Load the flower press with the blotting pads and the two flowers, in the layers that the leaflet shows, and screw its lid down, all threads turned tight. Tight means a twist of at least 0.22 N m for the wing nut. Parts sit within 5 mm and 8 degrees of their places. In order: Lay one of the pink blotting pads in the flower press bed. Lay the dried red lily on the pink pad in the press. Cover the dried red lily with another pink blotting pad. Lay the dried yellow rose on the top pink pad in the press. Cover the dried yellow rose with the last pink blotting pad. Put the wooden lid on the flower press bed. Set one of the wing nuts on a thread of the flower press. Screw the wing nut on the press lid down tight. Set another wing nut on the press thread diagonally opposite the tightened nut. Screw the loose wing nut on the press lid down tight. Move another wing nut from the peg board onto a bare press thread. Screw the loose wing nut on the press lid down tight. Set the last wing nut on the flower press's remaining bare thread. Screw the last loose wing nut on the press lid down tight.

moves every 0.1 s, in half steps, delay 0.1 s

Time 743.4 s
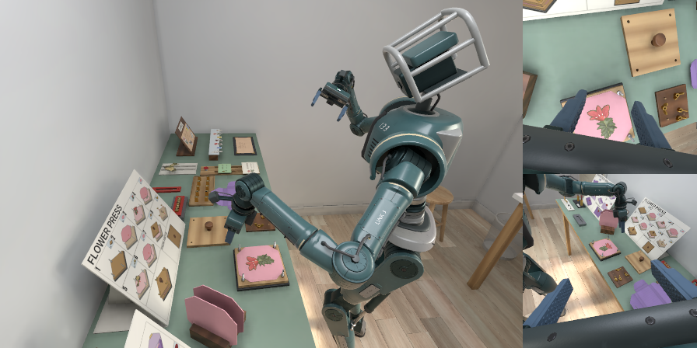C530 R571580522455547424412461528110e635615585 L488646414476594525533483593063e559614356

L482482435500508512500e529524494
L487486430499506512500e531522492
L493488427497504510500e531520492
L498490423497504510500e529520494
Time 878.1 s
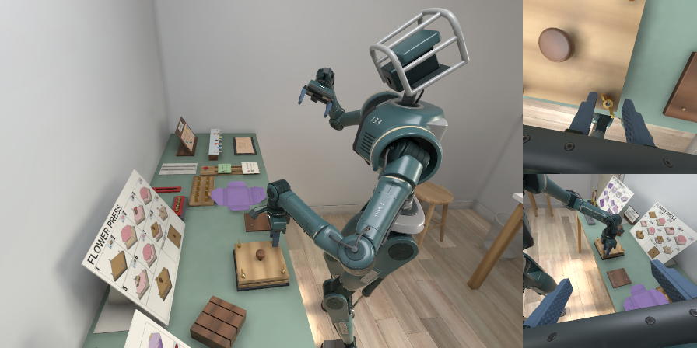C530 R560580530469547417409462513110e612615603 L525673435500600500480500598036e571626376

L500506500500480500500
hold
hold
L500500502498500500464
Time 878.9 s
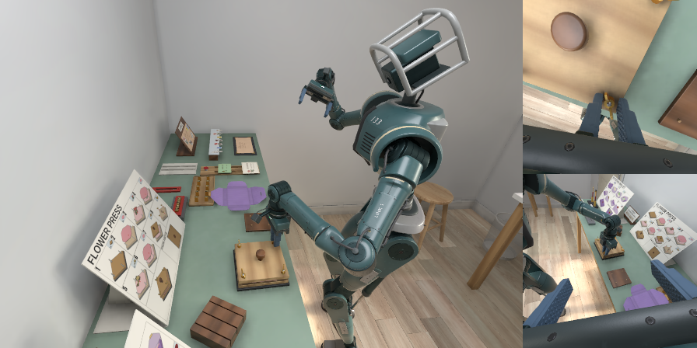C530 R560580530469547417409462513110e612615603 L525674435500600499468501595013e571627377

hold
hold
hold
L500500500500534500500
L500500500502570500500
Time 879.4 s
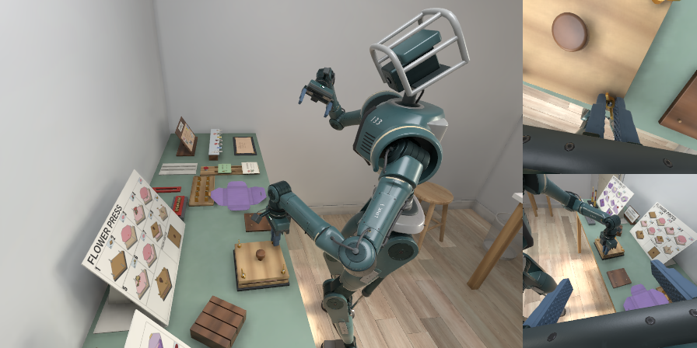C530 R560580530469547417409462513110e612615603 L525674435500600500472500596012e571627377

L500500500500580500500
L500500500500580498500
L500500500500580498500
L500500500500580500500
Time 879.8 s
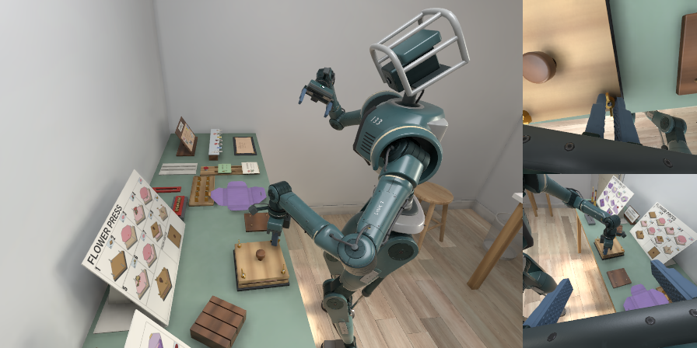C530 R560580530469547417409462513110e612615603 L525674435500600500539500592012e569622374

L498500500500580500500
L498500500500580498500
L498500500500570498500
L498500500500556500500
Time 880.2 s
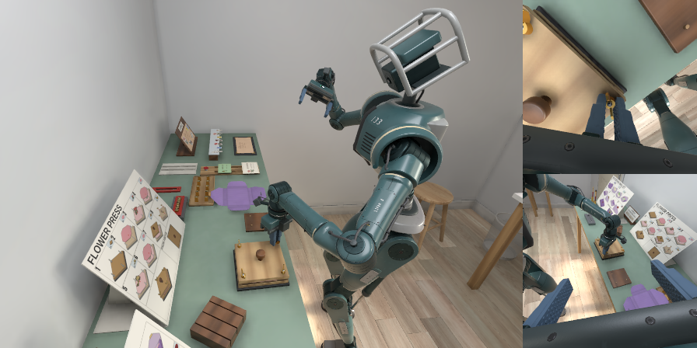C530 R560580530469547417409462513110e612615603 L525674435501600500582499557012e568619373

L498500500500538500500
L498500500500524500500
hold
L498500500500506502500
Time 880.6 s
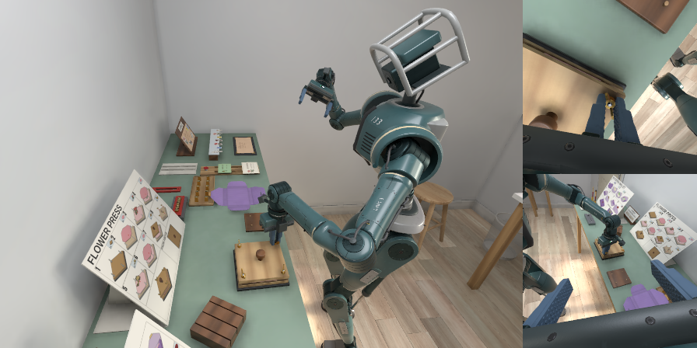C530 R560580530469547417409462513110e612615603 L525674435501600500592499540013e567618373

hold
hold
L498500500500502502510
L498500500500502502509
hold
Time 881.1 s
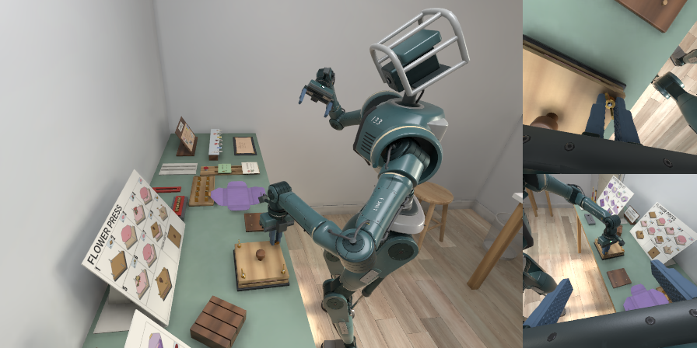C530 R560580530469547417409462513110e612615603 L525674435500600500592500540018e567618373

L500500500500502500500
L502488500
L502470500
L498454502499500506528
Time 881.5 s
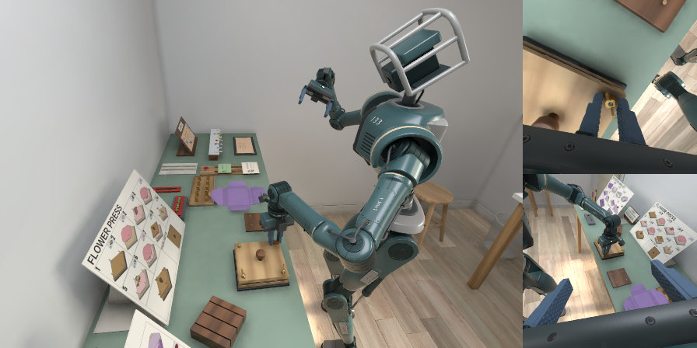C530 R560580530469547417409462513110e612615603 L525672435500600500592500539022e567617372

L494446501502500516500
L492442501503500525500
L492440501502502529500
L492444501502502529500
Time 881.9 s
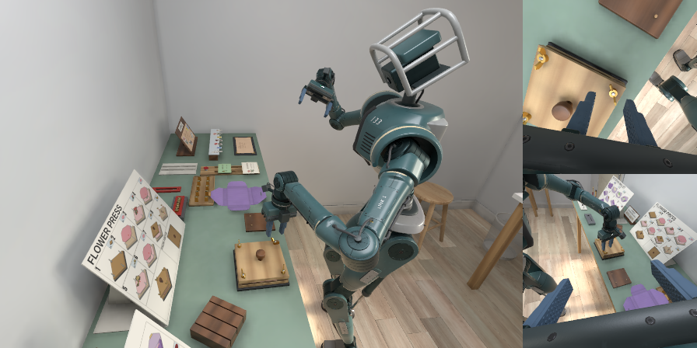C530 R560580530469547417409462513110e612615603 L524660435486599502591512539049e568612368

L492450501503500527500
L494460501501500520500
L496472501502502514500
L496482500501500510500
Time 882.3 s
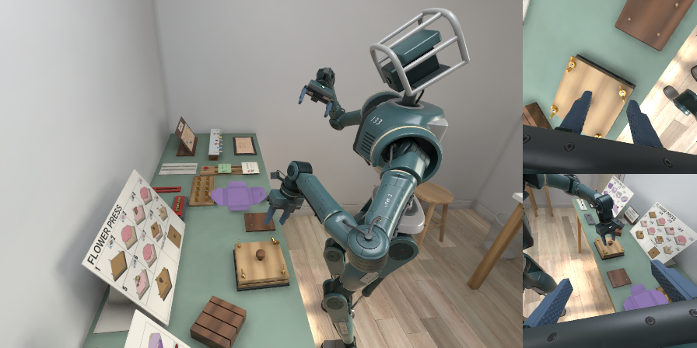C530 R560580530469547417409462513110e612615603 L523650436468595503588528538050e570608365

hold
hold
hold
hold
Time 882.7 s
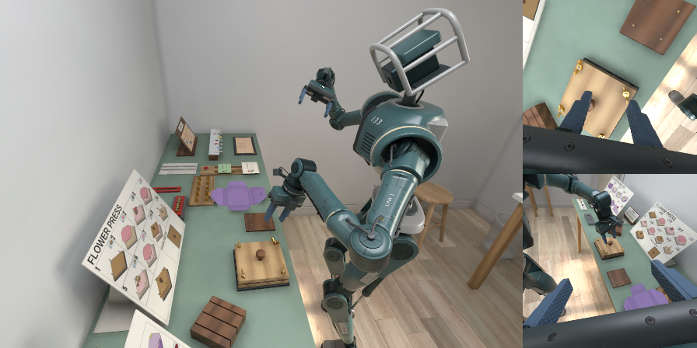C530 R560580530469547417409462513110e612615603 L522649436465594504587531539050e570608365

hold
hold
hold
hold
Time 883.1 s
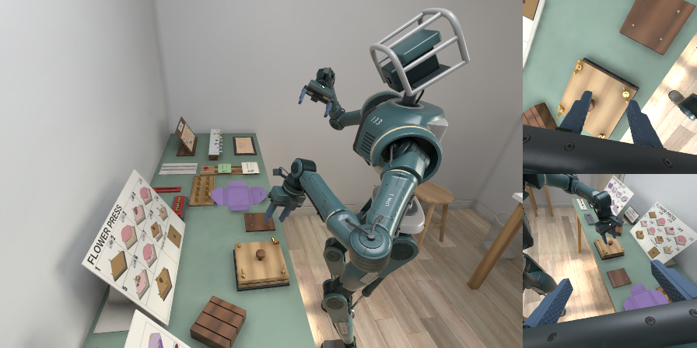C530 R560580530469547417409462513110e612615603 L522649436466594504587531538050e570608365

hold
hold
hold
hold
